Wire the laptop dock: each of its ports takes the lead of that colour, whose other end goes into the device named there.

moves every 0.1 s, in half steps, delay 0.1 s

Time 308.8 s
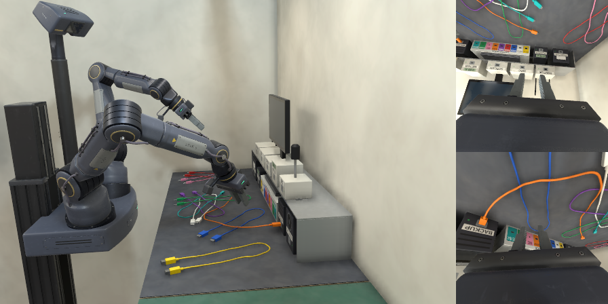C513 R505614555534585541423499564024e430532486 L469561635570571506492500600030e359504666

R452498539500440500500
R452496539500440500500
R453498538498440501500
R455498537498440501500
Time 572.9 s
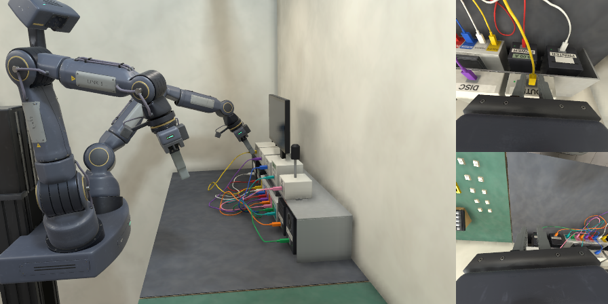C513 R469566474529595509471500596020e377496487 L521595660551586505492499600023e422521630

L477488499
L456478497
L431466495
L415458494498500501500
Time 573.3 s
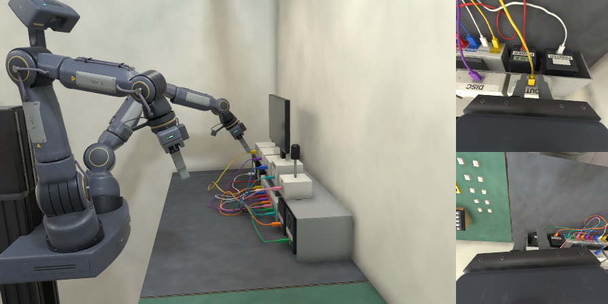C513 R469566474529595509471500596020e377496487 L517592660551586505492499600023e417518630

L407452493498500504500
L407452493499500508500
L404458492500500510500
L403464490500500510517
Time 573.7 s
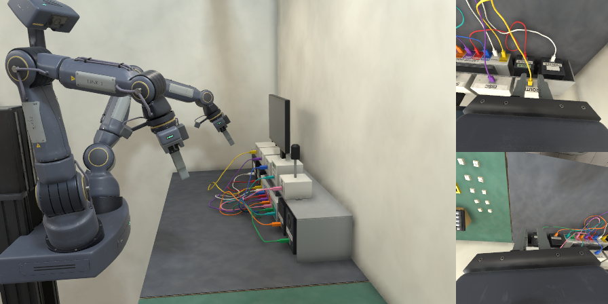C513 R469566474529595509471500596020e377496487 L497582659549587504492500600023e401508628

L408472491500500510500
L419478493499500508500
L438484495497500507500
L453488496
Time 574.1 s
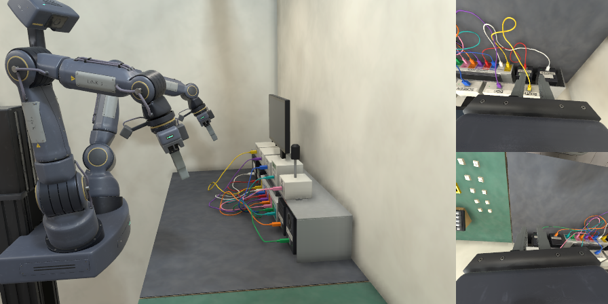C513 R469566474529595509471500596020e377496487 L481577657544590504492500600027e386503625

L473494497
hold
hold
L500498500
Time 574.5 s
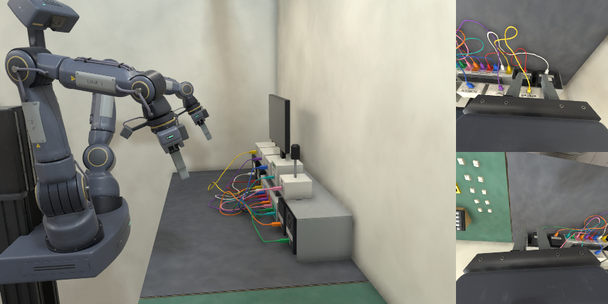C513 R469566474529595509471500596020e377496487 L474576657542591503492500600040e380502624

hold
hold
hold
hold
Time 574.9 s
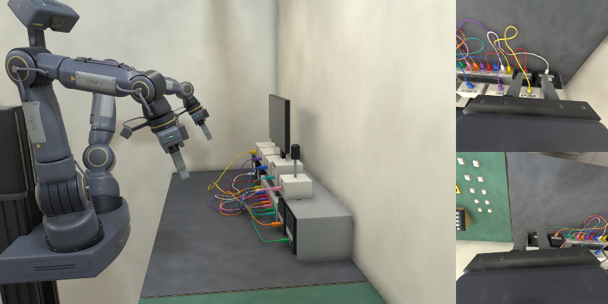C513 R469566474529595509471500596020e377496487 L475576657542591503492500600040e381502624

hold
hold
hold
hold
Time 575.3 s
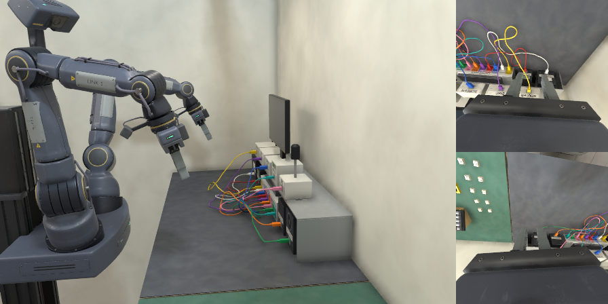C513 R469566474529595509471500596020e377496487 L475576657542591503492500600040e381502624

done
